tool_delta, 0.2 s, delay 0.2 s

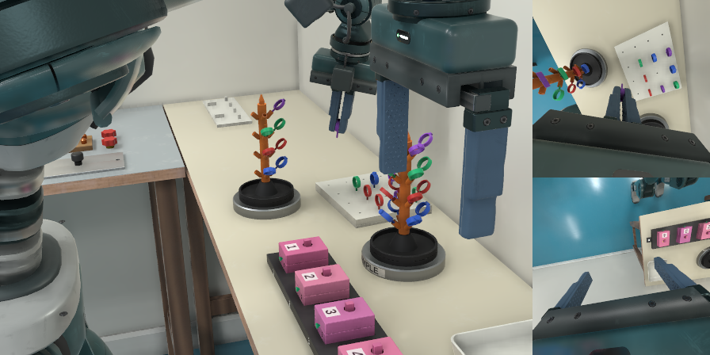R 107 191 452, 0 100 0, -27 0 96, 110. L 106 357 1124, -14 98 13, 94 18 -29, 6. Base. Camera 515, -2 37 93, 100 5 0

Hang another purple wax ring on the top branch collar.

R500500500 L475481480517512528494 B500500500
